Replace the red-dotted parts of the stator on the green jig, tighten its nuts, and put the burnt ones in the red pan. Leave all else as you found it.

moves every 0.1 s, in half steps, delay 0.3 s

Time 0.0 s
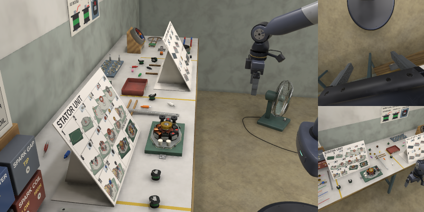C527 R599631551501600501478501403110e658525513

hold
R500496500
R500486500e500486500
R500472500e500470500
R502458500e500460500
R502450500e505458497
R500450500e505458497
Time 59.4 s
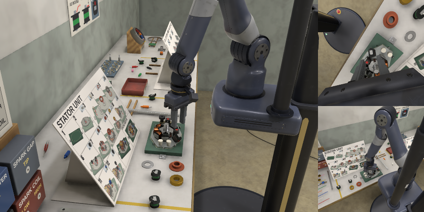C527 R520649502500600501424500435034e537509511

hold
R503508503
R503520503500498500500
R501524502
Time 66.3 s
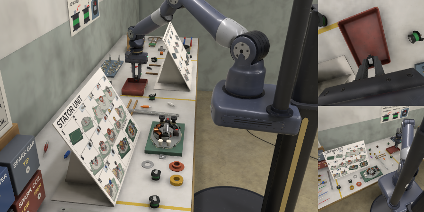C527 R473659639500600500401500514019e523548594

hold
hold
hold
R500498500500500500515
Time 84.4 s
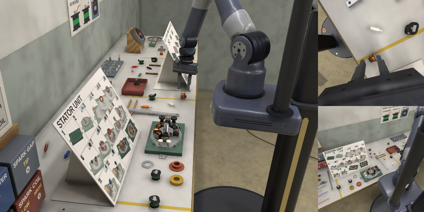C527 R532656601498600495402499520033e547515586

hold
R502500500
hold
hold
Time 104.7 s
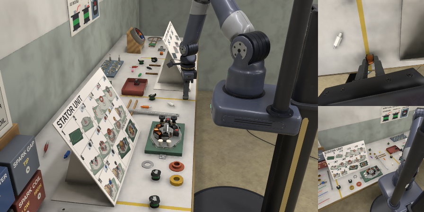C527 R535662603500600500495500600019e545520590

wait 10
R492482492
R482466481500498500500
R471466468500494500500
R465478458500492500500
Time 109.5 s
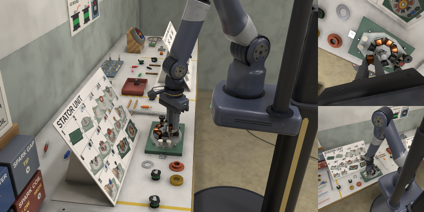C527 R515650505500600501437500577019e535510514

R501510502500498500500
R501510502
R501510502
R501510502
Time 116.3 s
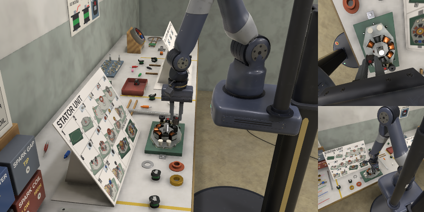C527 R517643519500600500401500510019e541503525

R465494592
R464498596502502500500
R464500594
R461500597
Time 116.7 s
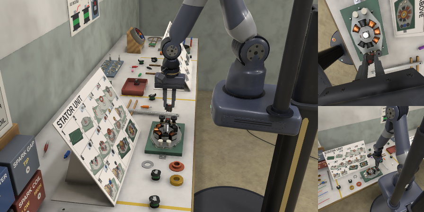C527 R510640534500600499401500510019e540503537

R462500596
R461500597
R464500596
R464498596500502502500
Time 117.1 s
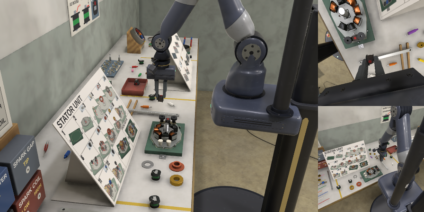C527 R501640557500600500401500511019e537505549

R462498596
R462500596
R465500592
R464498594
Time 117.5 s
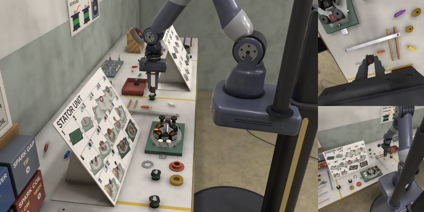C527 R493640578500600499401500512019e534510560

R465498592
R465500592502502500500
R465502590
R465504588
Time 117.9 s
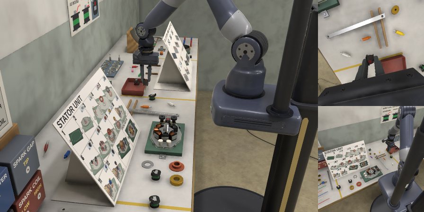C527 R484641599500600499401500512019e531517570

R469508581
R471518573
R473526567
R482534547
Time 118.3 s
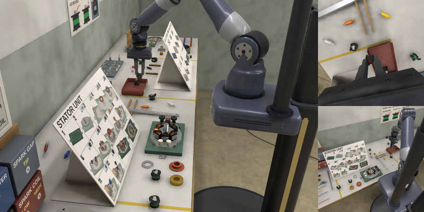C527 R477642616500600499401500513019e527526580

R491534527
R498522510
hold
R502498499
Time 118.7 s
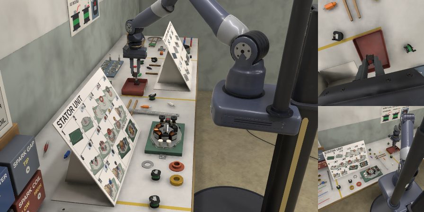C527 R472648628500600499401501513019e523537587

hold
R502498499500502500500
hold
hold
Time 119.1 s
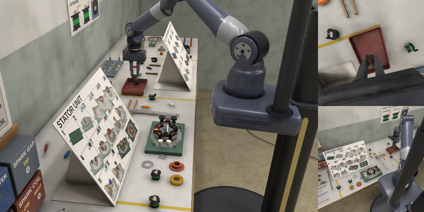C527 R472650629500600500401500513019e523538587

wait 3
R500496498
hold
R502498499
hold
R502498499
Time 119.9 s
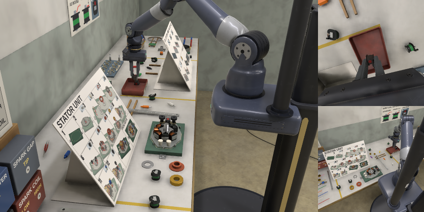C527 R472650629500600500401500514019e523538587

R503510497500498500500
R503532495500496500500
R503548497502496500500
R502546499
R500536498
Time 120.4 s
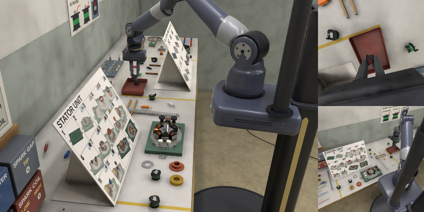C527 R472652628500600500401500513019e522539588

R500522498500500502500
R502512499
hold
hold
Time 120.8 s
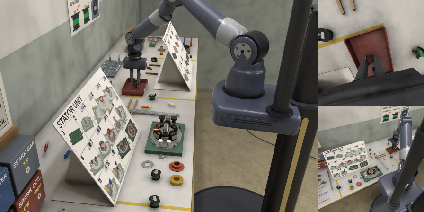C527 R472662628500600500401500512019e520544589

hold
R500498500500500500510
hold
hold
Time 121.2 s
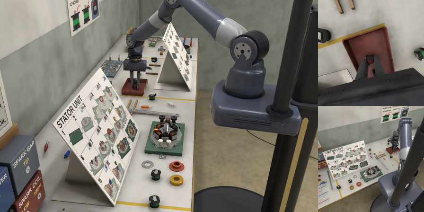C527 R472663628500600500401500512019e520545589

hold
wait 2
R502476499500496500500
R501452494500488500500
R492442475500466500500
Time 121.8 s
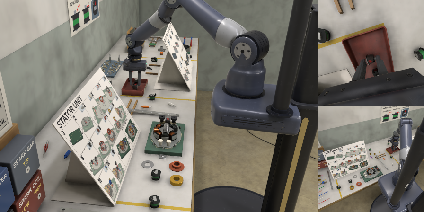C527 R472663628500600500401500512029e520545589

R479446451500442500496
R470458433500430500500
R466472421500430500500
R458480405500426500500
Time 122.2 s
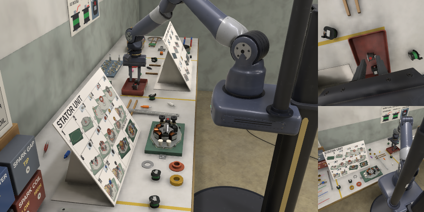C527 R470652623500600500401500486028e522537584

R450484388500418500500
R446488379500416500500
R448490380500416500500
R447490382500418502500
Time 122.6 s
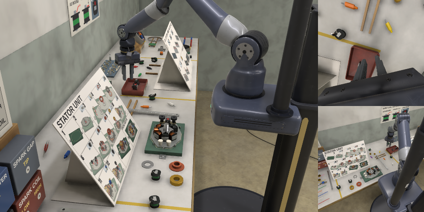C527 R462647605500600500420500440025e517532572

R448492386500422502500
R459494407500436500500
R469494426498448500500
R481496452498464500500
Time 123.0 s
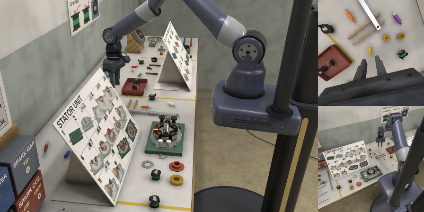C527 R450645579500600500471500404025e512532558

R490496475500482502500
R497498489500492502500
hold
hold
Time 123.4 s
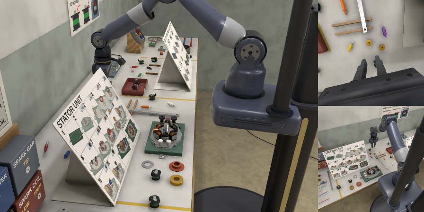C527 R443645565501600500505500400025e509534552

hold
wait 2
R501498502
hold
hold
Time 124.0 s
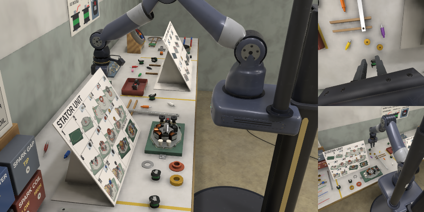C527 R443645564500600500507500400025e509533552

hold
B503503500
B513511500
R500500500 B525521500
B534529500
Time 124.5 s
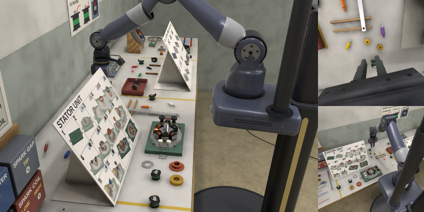C527 R443644564500600500507500400025e509534552

B537532500
B534529500
B527523500
B515513500
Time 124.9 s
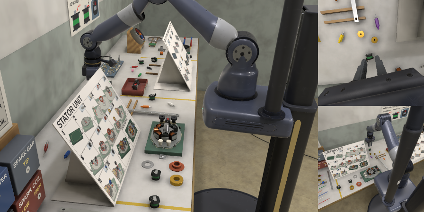C527 R427645556500600500507500400025e493534544

hold
hold
hold
hold
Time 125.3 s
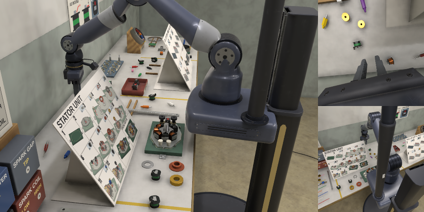C527 R418645552500600500507500400025e485533539

hold
hold
R499500498
R486506482
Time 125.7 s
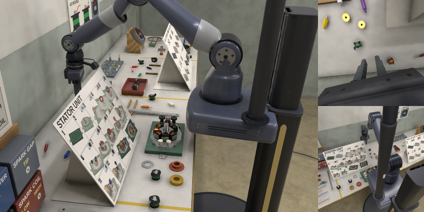C527 R418645552500600500507500400025e485534539

R472512464500498500500
R461516451
R456520446500498500500
R456522446
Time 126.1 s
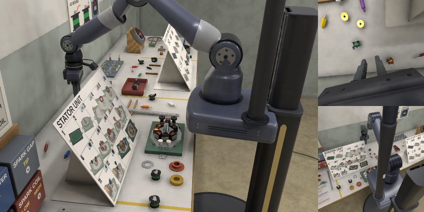C527 R416646549500600500507500400025e482537537

R460524453
R469528466500498502500
R477532476
R487532486
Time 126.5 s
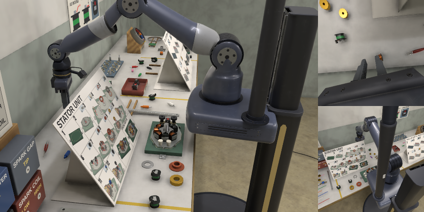C527 R406651538500600500508500400025e477547531

R495530495
R500516500
hold
R501498502
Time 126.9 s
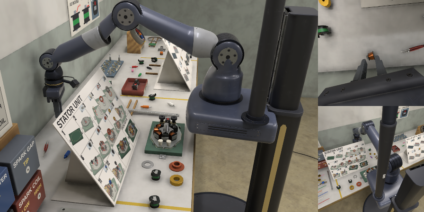C527 R402659533500600500509500400025e474554529

hold
hold
hold
R502500500
R500504502
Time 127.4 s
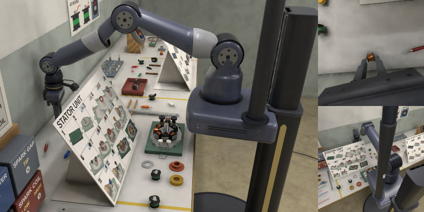C527 R401659533500600500509500400025e473555529

R500508502500502500500
R500510502
R500510502
R502510500
R504510501
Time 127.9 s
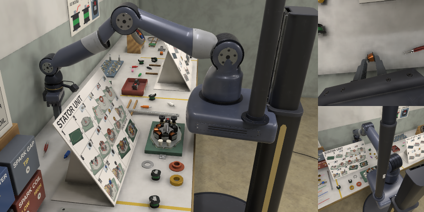C527 R401662533500600500508500400025e473556529

R502508500
R502508500
R502506500
R502498500
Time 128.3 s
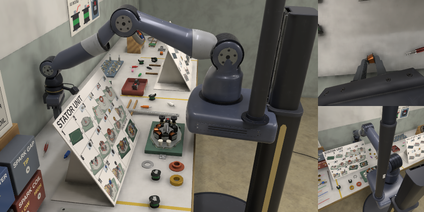C527 R401664533500600500508500400025e472558529

hold
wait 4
R502498500500500500492
hold
hold
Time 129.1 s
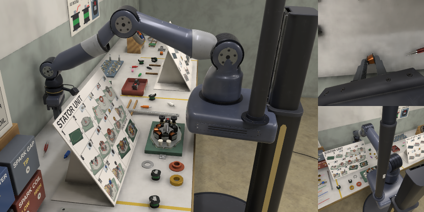C527 R401664533500600500508500400025e472559529

hold
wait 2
R506478501
R510458502
R514452510498496500500
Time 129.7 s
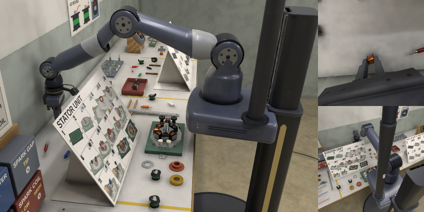C527 R401664533500600500508500400019e472559529

R524460520498492500500
R538466538500488500500
R548472553500484500500
R556476564500480500500
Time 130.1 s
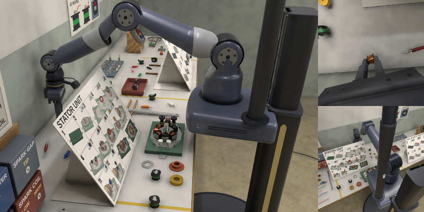C527 R404656535500600500511500401019e475550531

R560476565500478500500
R567476560500476500500
R575478556502472500500
R582482541502468500500
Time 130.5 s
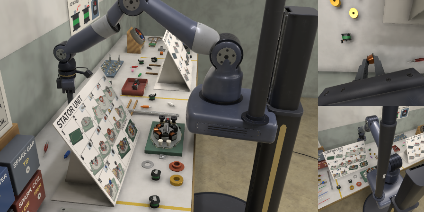C527 R415650548500600499525500403019e481539537

R592486529500464500500
R597492516500462500500
R601494509500462498500
R602494505500462498500
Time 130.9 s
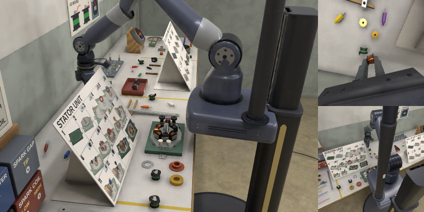C527 R433646557499600500548500412019e491526543

R602494503500460500500
R600492494500460500500
R599492484500458500500
R595492468500456498500
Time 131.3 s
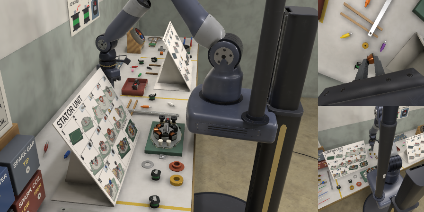C527 R455645559500600499572500431019e501516544

R590492454500458498500
R581492442500460500500
R574494434500460500500
R567494437500464500500
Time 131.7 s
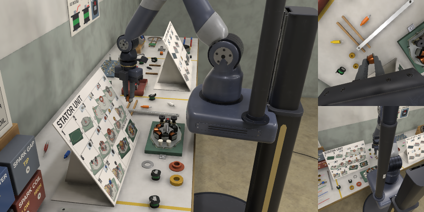C527 R476644552500600500590500457019e510508541

R557494444500468500500
R541496461500476500500
R526498478500486500500
R513498491
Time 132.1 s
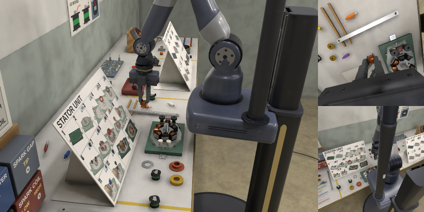C527 R491642538500600500599500484019e517503533

R505498497
R500498500499500498500
hold
R500500500500500500500
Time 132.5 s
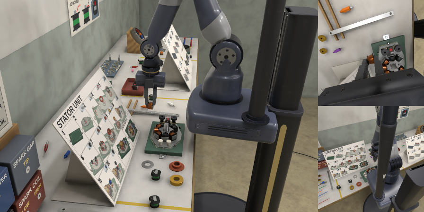C527 R494642535500600500600500490019e518502531

R502500500
hold
B499500500
B491503500
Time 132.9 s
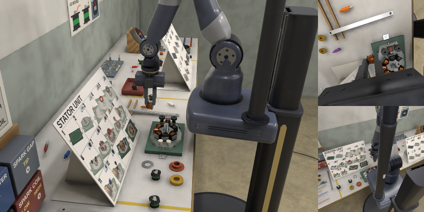C527 R494642535500600500600500490019e518502531

B477508500
B463512500
B456514500
B456514500
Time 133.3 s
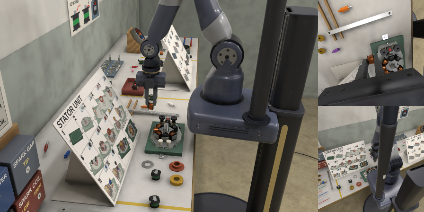C527 R497642533501600500600499490019e522502529

B466512500
B480507500
hold
hold
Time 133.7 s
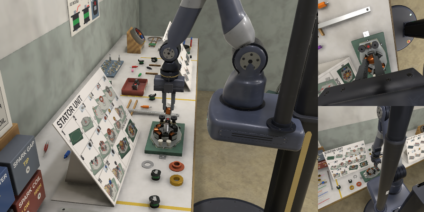C527 R515642523500600500600500490019e538502519

hold
hold
hold
R509500482
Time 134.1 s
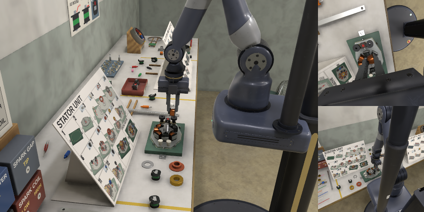C527 R515642522500600500600500490019e539502518

R515504465
R517508457
R517514459
R511522472
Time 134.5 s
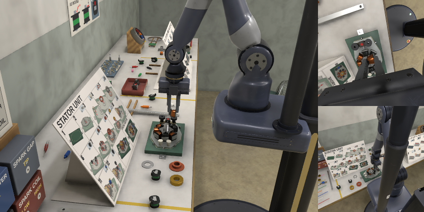C527 R517643517500600500600500490019e539502516

R506526485
R503526495
R502524499
R502514500
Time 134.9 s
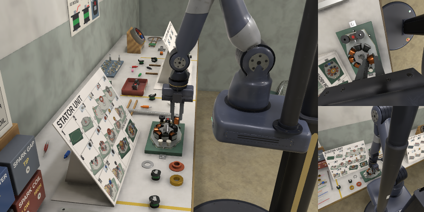C527 R519648511500600500600500490019e534505512

hold
hold
R500500500
R500504500
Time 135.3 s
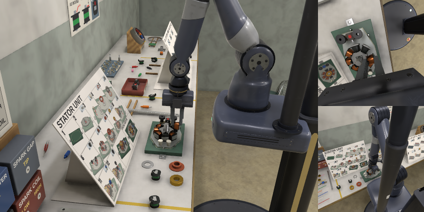C527 R519650511500600500600500490019e530507512

R500508500
R500510502
R500510502
R500510500501502502500
R500510500
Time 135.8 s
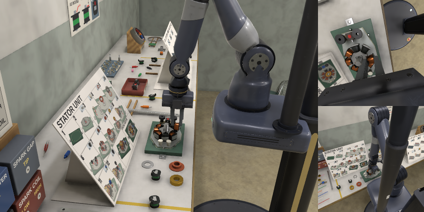C527 R519652511500600500600500490019e528509512

R502512500500500500500
R501512502
R501510502
R502510500
